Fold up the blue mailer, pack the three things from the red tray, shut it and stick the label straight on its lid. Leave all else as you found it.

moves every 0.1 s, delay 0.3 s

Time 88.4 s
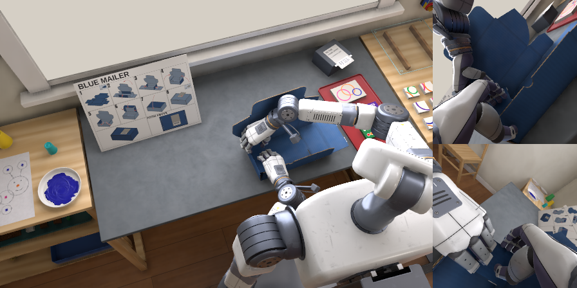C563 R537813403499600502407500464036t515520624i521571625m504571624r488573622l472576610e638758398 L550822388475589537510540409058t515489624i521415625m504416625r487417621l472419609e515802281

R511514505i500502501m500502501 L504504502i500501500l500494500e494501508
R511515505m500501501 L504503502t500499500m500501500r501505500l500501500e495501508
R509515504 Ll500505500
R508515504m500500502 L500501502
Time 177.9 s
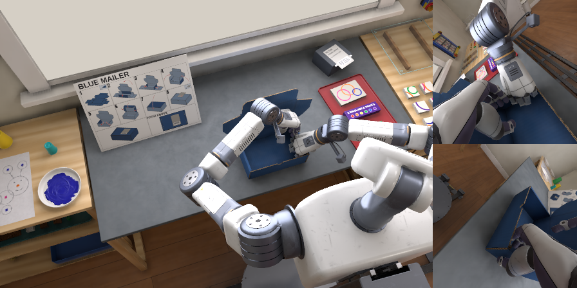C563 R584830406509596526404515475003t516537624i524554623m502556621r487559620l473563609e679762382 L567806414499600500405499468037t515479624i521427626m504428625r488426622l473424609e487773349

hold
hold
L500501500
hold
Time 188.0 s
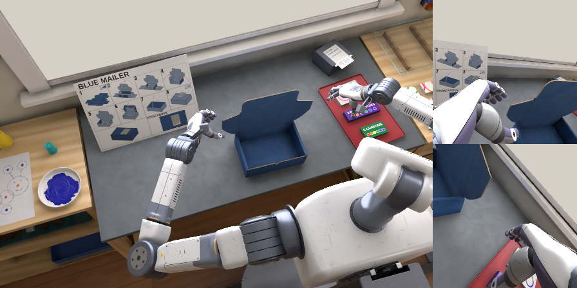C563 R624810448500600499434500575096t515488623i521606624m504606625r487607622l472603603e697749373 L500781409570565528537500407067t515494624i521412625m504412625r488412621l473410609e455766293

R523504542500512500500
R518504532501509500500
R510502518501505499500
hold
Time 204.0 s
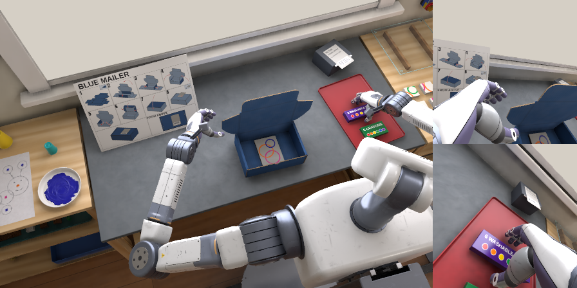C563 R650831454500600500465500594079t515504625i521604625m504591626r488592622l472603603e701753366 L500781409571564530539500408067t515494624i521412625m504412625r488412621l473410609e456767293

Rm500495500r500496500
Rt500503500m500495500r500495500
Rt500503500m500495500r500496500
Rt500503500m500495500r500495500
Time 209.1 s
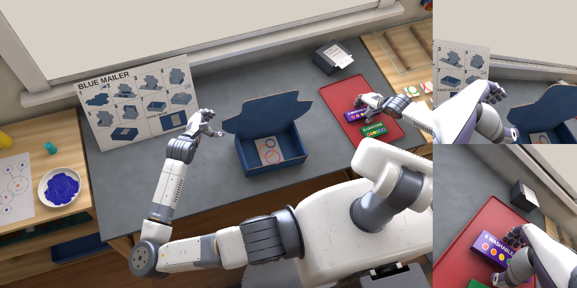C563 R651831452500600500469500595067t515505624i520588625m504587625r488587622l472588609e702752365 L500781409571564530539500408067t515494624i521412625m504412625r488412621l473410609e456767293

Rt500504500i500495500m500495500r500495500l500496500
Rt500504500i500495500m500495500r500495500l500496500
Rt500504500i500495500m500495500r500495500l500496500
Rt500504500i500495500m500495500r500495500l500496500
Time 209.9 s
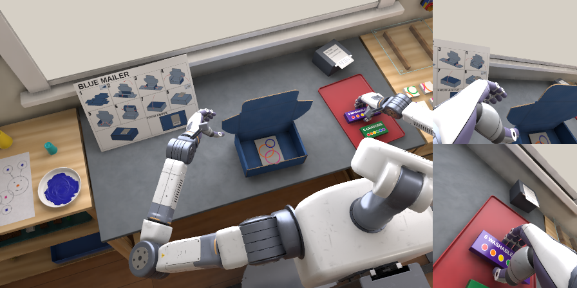C563 R651831452500600500469500595046t515515624i521577626m504575625r488575622l472577609e702752365 L500781409571564530539500408067t515494624i521412625m504412625r488412621l473410609e456767293

Rt500504500i500498500m500498500r500499500
R500492500t500512498i500495499m500496499r500498500
R500476500t501520497i500493498m500495499r500498500
R499459499t501520496i499491498m500496499r500497499
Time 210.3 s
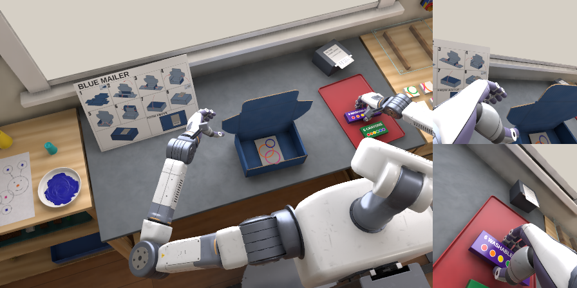C563 R651831452500600500469500595044t515515624i521572626m504577625r488573621l472572609e702752365 L500781409571564530539500408067t515494624i521412625m504412625r488412621l473410609e456767293

R496448497t501520496i499488497m500495499r500496499l500498500
R487451490
R473463480t501518496
R462479471500501500500
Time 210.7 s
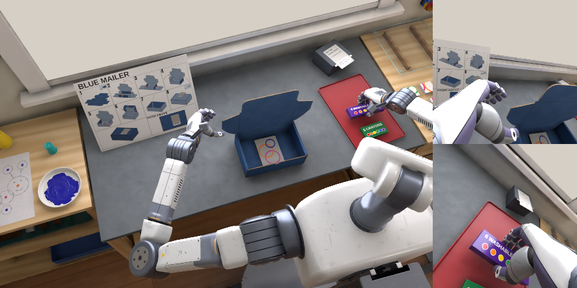C563 R651821452500600500469500595040t515519624i521574626m504574625r487573622l472572610e704748365 L500781410571564530539500408067t515494624i521412625m504412625r488412621l473410609e456767293

R456490467t500519496e497503503
R453496465
R453498464
R454498464499501500500
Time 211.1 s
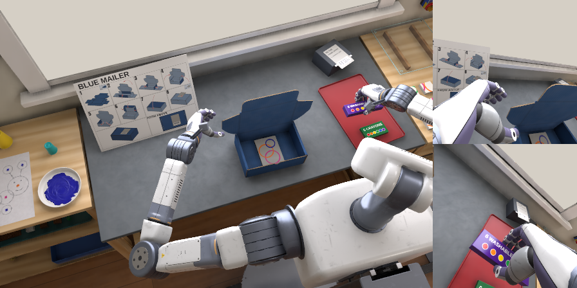C563 R640807443500600500470500595039t516519624i521573625m504573625r487572622l472570610e707743363 L500781409571564530539500408067t515494624i521412625m504412625r488412621l473410609e456767293

R454498465
R453498466
R452499467500501500500
R450499471e465530519
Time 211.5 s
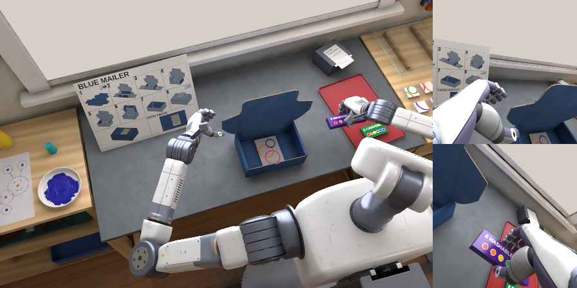C563 R621806429500600500471500596039t516519624i521573625m504573625r487572622l472570610e703749366 L500781409571564530539500408067t515494624i521412625m504412625r488412621l473410609e456767293

R446499476500501500500e456530522
R444498483e448529524
R442500488499501500500e443528522
R442500491e440524520
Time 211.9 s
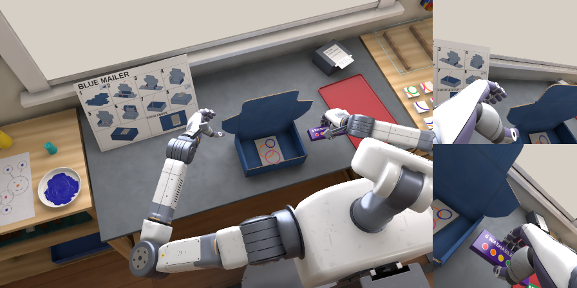C563 R601806416500600500472500596039t516519624i521573625m504573625r487572622l472570610e692760372 L500781409571564530539500408067t515494624i521412625m504412625r488412621l473410609e456767293

R442500491500501500500e439519516
R443502491e440516512
R443505492500501500500t499519496i500488498e440513508
R449508494e448509504
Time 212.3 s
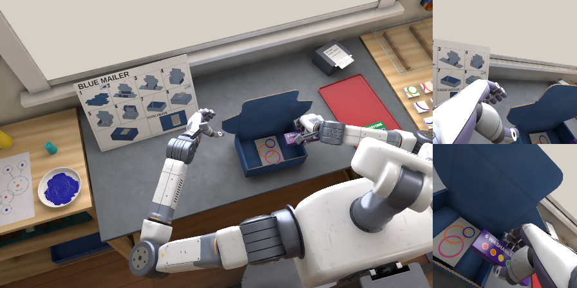C563 R578806411500600499473501596039t516519624i521573625m504573625r487572622l472570610e670771381 L500781409571564530539500408067t515494624i521412625m504412625r488412621l473410609e456767293

R459510496e460506501
R474509497e475504500
R488504499
hold
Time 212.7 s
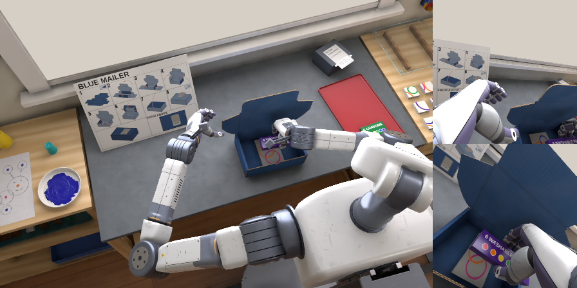C563 R556808408501600499475501597039t515519624i521573626m504573625r487572622l472570610e646777384 L500781409571564530539500408067t515494624i521412625m504412625r488412621l473410609e456767293

hold
hold
R500514500
R500529501
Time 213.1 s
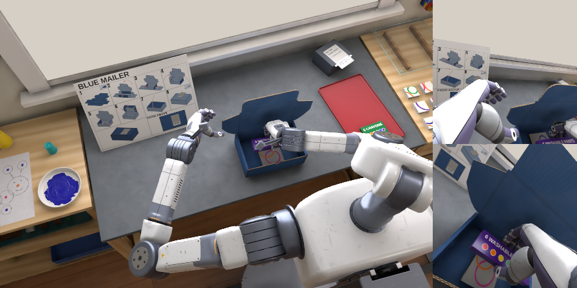C563 R551810408500600499475501597039t515519624i521573626m504573625r487572622l472570610e639778385 L500781409571564530539500408067t515494624i521412625m504412625r488412621l473410609e456767293

R500539500
R500537500
R500529500
R500519500e502503496
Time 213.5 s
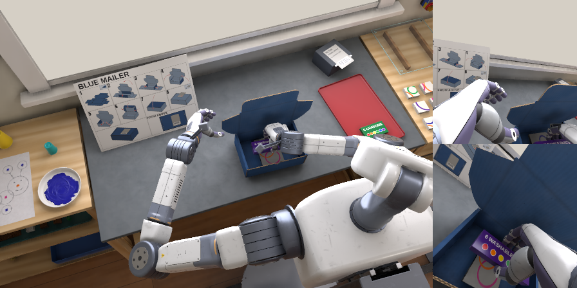C563 R551817408500600499474501597039t515519624i521573626m504573625r487572622l472570610e640779383 L500781409571564530539500408067t515494624i521412625m504412625r488412621l473410609e456767293

R500509499e501500499
Re501499500
hold
hold
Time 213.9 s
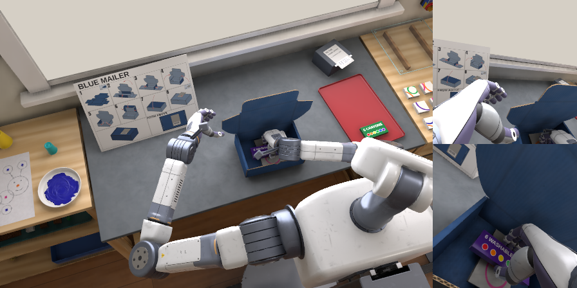C563 R551828408500600499474501597039t515519624i521573626m504573625r487572622l472570610e641783379 L500781409571564530539501408067t515494624i521412625m504412625r488412621l473410609e456767293

Rt499514497i500491498m500497499
Rt500505500i500497500m500499500r500499500
R500498500t500499500i500501500m500501500r500501500l500501500
R500495500t500497500i500504500m500504500r500504500l500504500
R500482499t500496500i500505500m500505500r500506500l500506500
R501469497t500485499i500518499m500516500r500518500l499522499
R505456492t500475499i500526499m500524501r500526500l498528495e501491511
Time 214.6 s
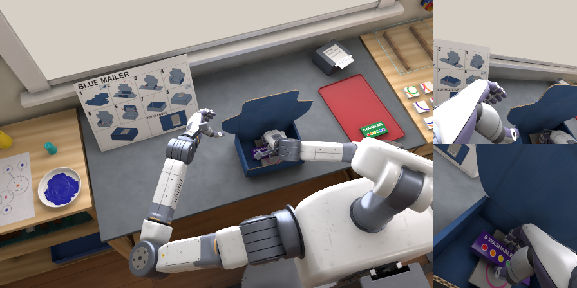C563 R551828408500600500475501597042t515517625i521573626m504574625r487573622l472570610e641782379 L500781409571564530539500408067t515494624i521412625m504412625r488412621l473410609e456767293

R511453488t500477499i500525499m500525500r500525500l500523494e505489511
R527462493r500516499l502510495e522489508
R543477502500499500500l501506497e541489502
R554491509500498500500e555489497
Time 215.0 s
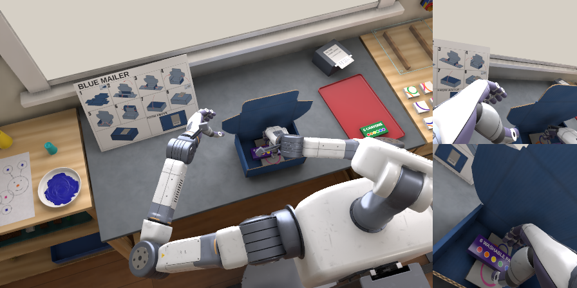C563 R552817406500600500474500597072t515503624i521591626m504589626r487590623l471591609e641780382 L500781409571564530539500408067t515494624i521412625m504412625r488412621l473410609e456767293

R556498512e559486493
R556501513500498499500
R556501513500498499500
R556501513
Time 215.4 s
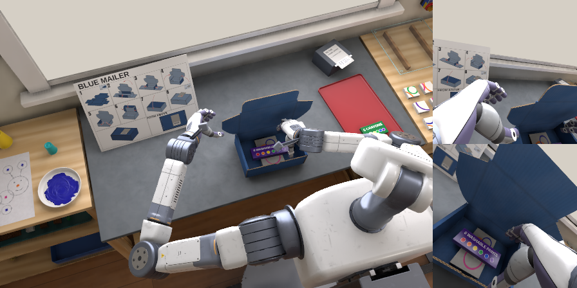C563 R567806406500600500473500596096t515489623i521605624m504605625r487606622l472603603e655776383 L500781409571564530539501408067t515494624i521412625m504412625r488412621l473410609e456767293

R555501514499499500500
R555503514499498500500e552467478
R555504515e549463476
R555505515500499500500e544463474
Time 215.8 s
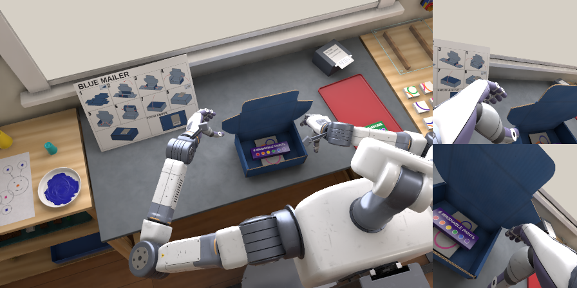C563 R589806411500600500471500596096t515489623i521605624m504605625r487606622l472604602e679768377 L500781409571564530539500408067t515494624i521412625m504412625r488412621l473410609e456767293

R555506516500499500500e538463474
R556507517500499500500
R555506517500499500500
R555507517500499500500
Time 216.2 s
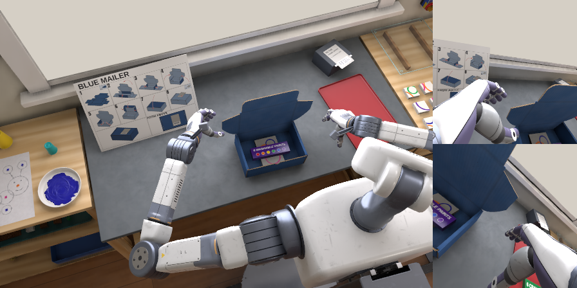C563 R612807417500600500469500595096t515489623i521605624m504605625r487606622l472604602e699754368 L500781409571564530539501408067t515494624i521412625m504412625r488412621l473410609e456766293

R554507516
R554507516500499500500
R553506516
R545505514500499500500
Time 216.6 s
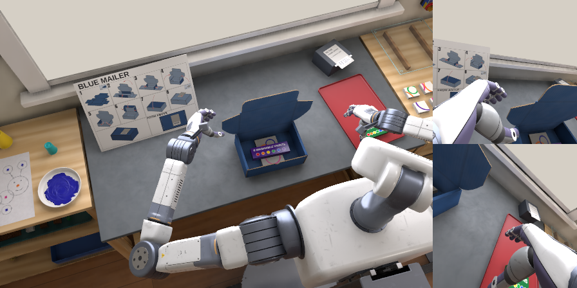C563 R634810424500600500467501594096t515489623i521605624m504605625r487606622l472604602e710740358 L500781409571564530539500408067t515494624i521412625m504412625r488412621l473410609e456766293

R534504510
R519503506
hold
hold
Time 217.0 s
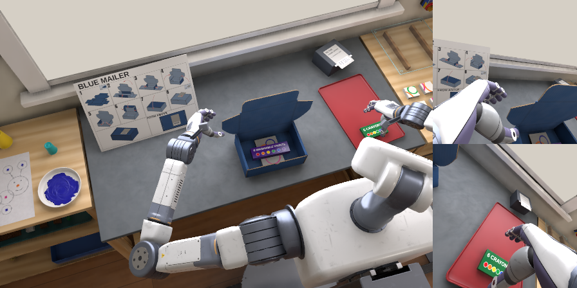C563 R655813430500600500466500594096t515489623i521605624m504605625r487606622l472604602e715730352 L500781409571564530539500408067t515494624i521412625m504412625r488412621l473410609e456766293

hold
hold
R500512500t500508501i500493501m500495500r500495500l500497502
R500525500i500491501
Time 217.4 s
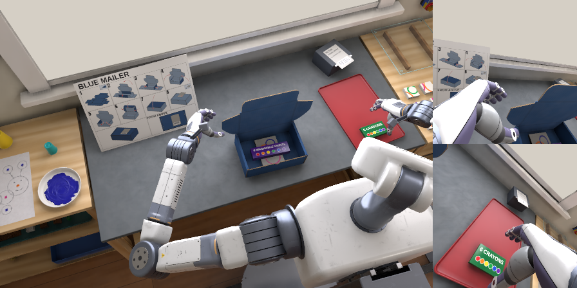C563 R660813432500600500466500594096t515489623i521605624m504605625r487606622l472604602e715729351 L500781409571564530539500408067t515494624i521412625m504412625r488412621l473410609e456766293

R499535499t500507501m500495500r500495500
R499536500t500505500i500495500m500495500r500495500l500497502
R499533500t500504500i500495500m500495500r500495500l500496502
R500525500t500504500i500495500m500495500r500495500
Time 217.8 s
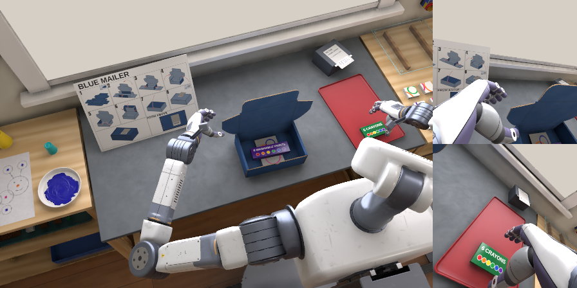C563 R660818432500600499466501594090t515495624i521599625m504601625r487602622l472602604e714732352 L500781409571564530539501408067t515494624i521412625m504412625r488412621l473410609e456766293

R500514500t500504500i500495500m500495500r500495500
Rt500504500i500495500m500495500r500495500l500497501
Rt500504500i500495500m500495500r500495500
Rt500504500i500495500m500495500r500495500
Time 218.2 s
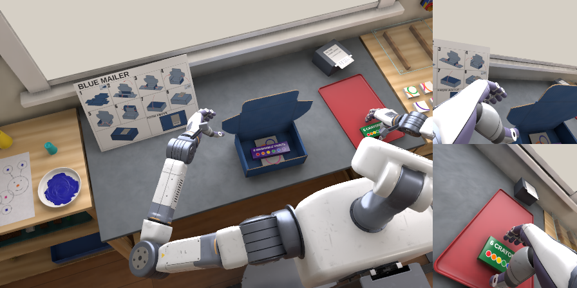C563 R659831432500600499466501594078t515500625i521592625m504595625r487596622l472598606e712739354 L500781409571564530539500408067t515494624i521412625m504412625r488412621l473410609e456766293

Rt500504500i500495500m500495500r500495500l501492502
Rt500504500i500495500m500495500r500495500l501488502
Rt500504500i500495500m500495500r500495500
Rt500504500i500495500m500495500r500495500l500493501
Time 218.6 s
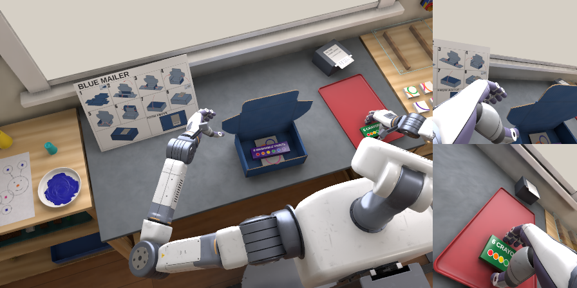C563 R659832432500600500466500594068t515505625i521586625m504589625r487590621l472595607e712740354 L500781409571564530539500408067t515494624i521412625m504412625r488412621l473410609e456766293

Rt500504500i500495500m500495500r500495500l500494500
Rt500504500i500495500m500495500r500495500l500494500
Rt500499500i501500500m500495500r500495500
Ri500501500m500495500r500495500l500495500
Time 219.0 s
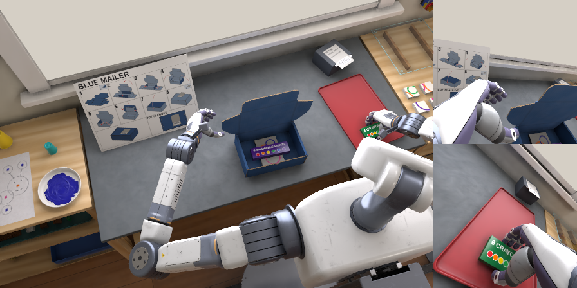C563 R659832432500600500466500594057t515509625i521580625m504583625r487584621l473583609e712740354 L500781409571564530539500408067t515494624i521412625m504412625r488412621l473410609e456766293

Rt500501500i500499500m500501500r500494500l500498500
Rt500510500i500495500m500501500
Rt501518498i500491499m500498499r500498500
R500492500t501521497i500490498m500495499r501497499
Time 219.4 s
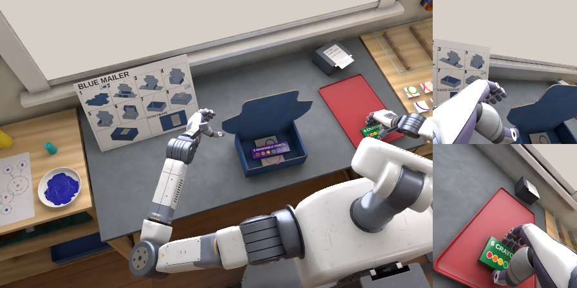C563 R659832432500600500466500594055t515509625i521579625m504578625r487578622l473576609e712740354 L500781409571564530539500408067t515494624i521412625m504412625r488412621l473410609e456766293

R500477500
R499460500t500520497i499487498m500494499l500498500
R496449499
R485451496
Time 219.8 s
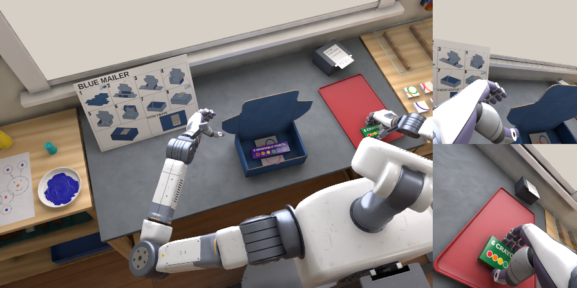C563 R659831432500600499466501594051t516512624i521578625m504578625r487577622l473575609e712740354 L500781409571564530539500408067t515494624i521412625m504412625r488412621l473410609e456766293

R469463490i500488498
R454478486500501500500
R447489485
R444496484500501500500e487528519
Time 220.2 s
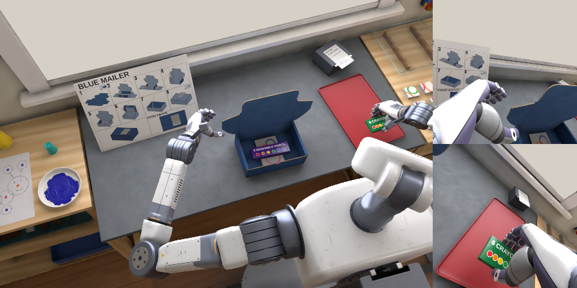C563 R657813431500600500466500594050t516512624i521577625m504577625r488577621l473573609e715730352 L500781409571564530539501408067t515494624i521412625m504412625r488412621l473410609e456766293

R444498483500501500500e483531522
R445497484500502500500e479533524
R444497483
R444498483
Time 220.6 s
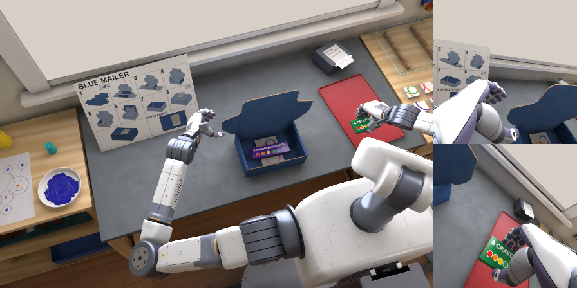C563 R637807425500600500467500594050t516512624i521577625m504577625r488577621l473573609e712737356 L500781409571564530539500408067t515494624i521412625m504412625r488412621l473410609e456767293

R444498484500501500500
R444498486
R443498487500502500500
R442499488500502500500e446531526
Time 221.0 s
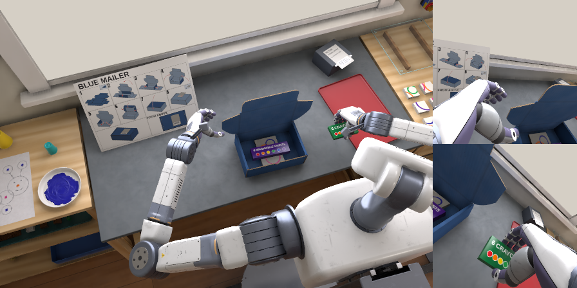C563 R615806418500600500469500595050t516512624i521577625m504577625r488577621l473573609e701751366 L500781409571564530539500408067t515494624i521412625m504412625r488412621l473410609e456767293

R443500490500502500500e444526524
R442500492500502500500t499520497m501495499r500497500e441522521
R443500492500502500500e440520516
R443502492e440516512
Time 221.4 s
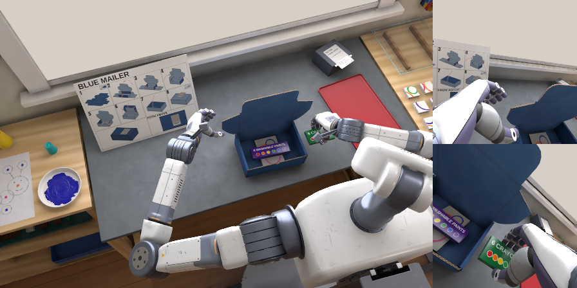C563 R592806413500600500471500596050t516512624i521577625m504577625r488577621l473573609e682766377 L500781409571564530539500408067t515494624i521412625m504412625r488412621l473410609e456767293

R443506492500501500500e442513508
R449509493e449510504
R460510495e460507500
R474508497e475504499
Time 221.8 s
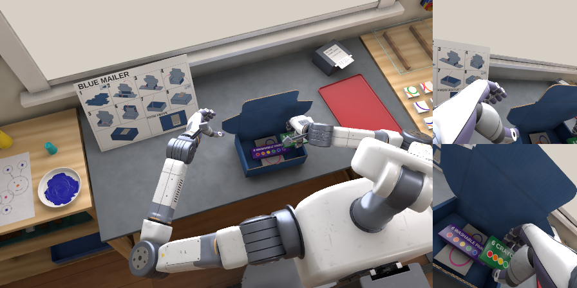C563 R569806410500600500474500596050t515512624i521577625m504577625r488577622l473573609e657775384 L500781409571564530539500408067t515494624i521412625m504412625r488412621l473410609e456767293

R489504500
hold
R501500500
hold
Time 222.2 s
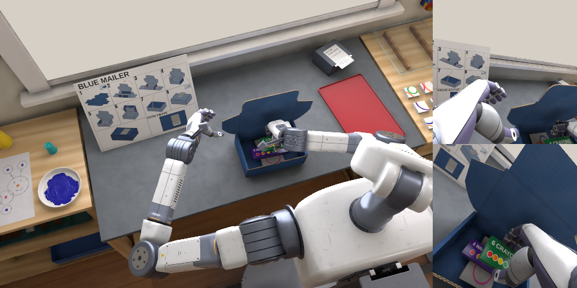C563 R552809407501600500474501597050t515512624i521577625m504578625r488577622l473573609e640777385 L500781409571564530539500408067t515494624i521412625m504412625r488412621l473410609e456767293

R500503500
R500518501
R500533502
R500535501
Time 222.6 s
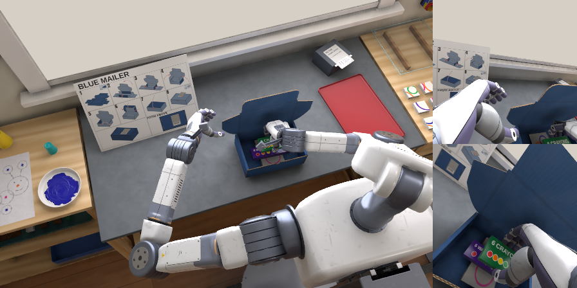C563 R551810408500600500474500597050t515512624i521577625m504578625r488577622l473573609e640778385 L500781409571564530539500408067t515494624i521412625m504412625r488412621l473410609e456767293

R500525500
R500513500
R500504500
hold
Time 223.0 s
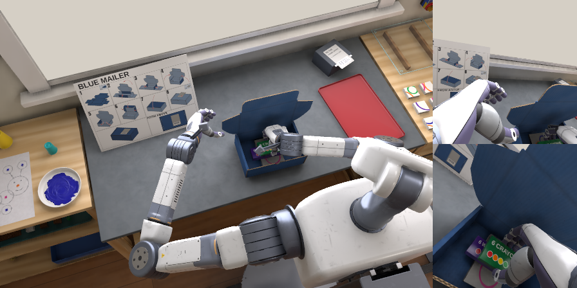C563 R551820408501600500474500597050t515512624i521577625m504578625r488577622l473573609e641781382 L500781409571564530539500408067t515494624i521412625m504412625r488412621l473410609e456767293

hold
Rt500510499i500494499m500497499r500498500 Lt500488500i500512500m500512500r500512500l500511500
R500499500t499500500i500499500m500499500r500499500
R500498500t500498500i500502500m500502500r500502500l500502500 Lt500489500i500511500m500511500l500510500
R500495500t500497500i500505500m500505500r500505500l500505500 Lt501491499m500502499r500504500
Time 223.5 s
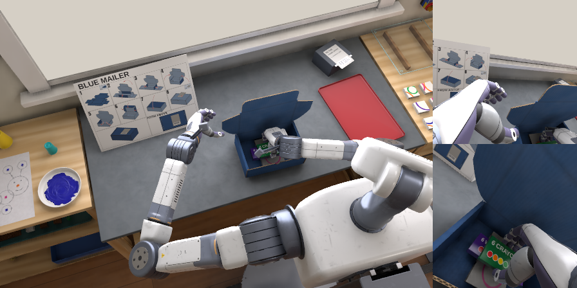C563 R551823408500600500474500597050t515512624i521577625m504578625r488577622l473573609e641782380 L500781409571564530539500408067t515494624i521412625m504412625r488412621l473410609e456767293

R500484498t500494500i500510500m500510500r500510500l500514500e500494506 Lt500498500m500501500
R502470496500500501500i500509500r500509500e500491509 Lt500491498i500506499m500504499
R508459492500501503500t500498500e507491508 Lt501480495i500512498m500508499
R515457490499501507500i500501500l500502500e517494504 Lt500502500i500499500m500500501
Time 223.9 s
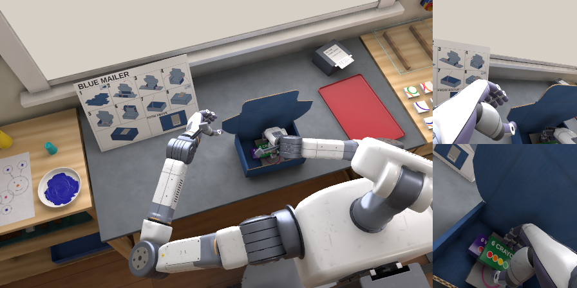C563 R551822408500600500474500597055t515509624i521579625m504580625r487579622l473575609e641781381 L500781409571564530539500408042t515482624i521425625m504424625r488424622l473422610e456767293

R523464496498501512500e533496499 Lm500497501
R528474504496502516500e546497493
R531482510496502518500e553496487
R531485511496502519500l500501500e555493483 L501499500500500501500
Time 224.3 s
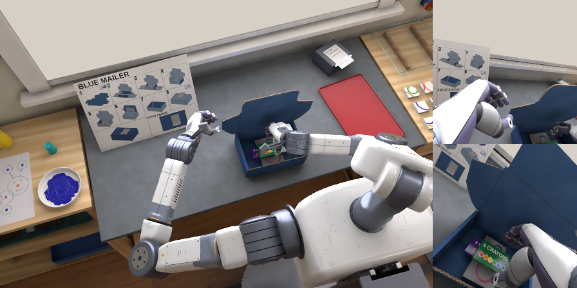C563 R554808405495600500475499597068t515505624i521588625m504588625r487588622l473587609e644778383 L500781409571564530539500408022t516468622i521433624m504429624r488425622l473423610e456767293

R530486511496502519500 L504494500499502505500
R530485512497502519500 L509488499499504509500
R531486512497502519500l500502500 L513483499499505513500
R531486512497502519500 L516480499499506516500
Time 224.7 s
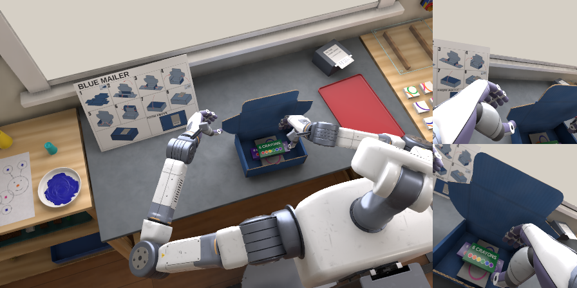C563 R565799408472596495478498597067t515505624i521587625m504588625r487588622l473588609e664777379 L500781409570564530539501408041t515481624i521425625m504425625r488425622l473423610e456767293

R530487512496502519500 L517477499498507518500
R530487512496502519500 L517477499498507518500
R530487512497502519500 L517478498499507518500
R529486512497502519500 L517479498499507518500
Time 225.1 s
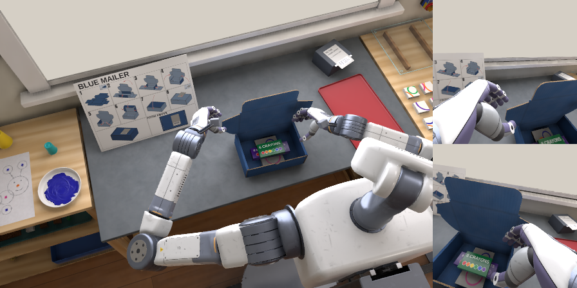C563 R576793412448585492481497598067t515506624i521587625m504588625r487588622l473590609e685771369 L504775409561576525532505405041t515481624i521425625m504425625r488425622l473423610e454764299

R528486513497502520500 L518478498498508518500
R526486518497503519500 L518478499498507518500
R518486529497502516500e511475503 L519479500499507518500
R508486539498501513500e499482518 L521479500499507517500
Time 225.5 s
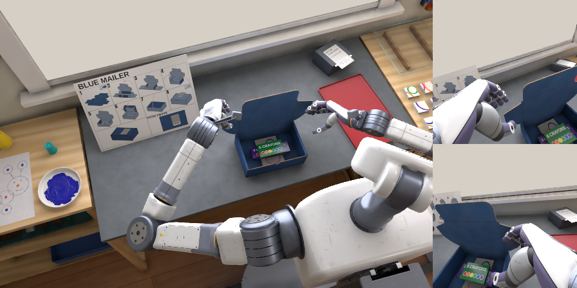C563 R587786417427568490484497599067t515506624i521587625m504588625r487588622l473590609e700761360 L511766408541589518521510403041t515481624i521425625m504425625r488425622l473423610e454761311

R499488540499501507500e491494522 L526479503498507517500
R493493531e487503520 L532481506498507517500
R494496517 L541485512499506514500
R498499506 L548490517499504509500
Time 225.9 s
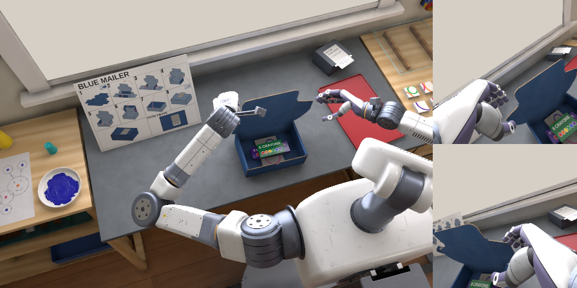C563 R594780428413549490487498599067t515506624i521587625m504588625r487588622l473590609e705751360 L518758407519597514508512401041t515481624i521425625m504425625r488425622l473423610e457756328

L552496520
L551499522
L550502523
R499500500 L547502522501500500500
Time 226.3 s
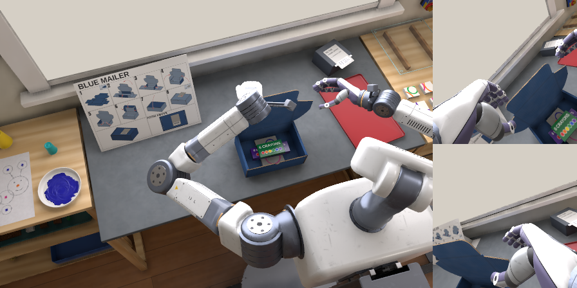C563 R592778436412547490488498599067t515506624i521587625m504588625r487588622l473590609e702751365 L532752411501599511498511401041t515481624i521425625m504425625r488425622l473423610e468751350

L541502518
L531500514
L517500508
hold
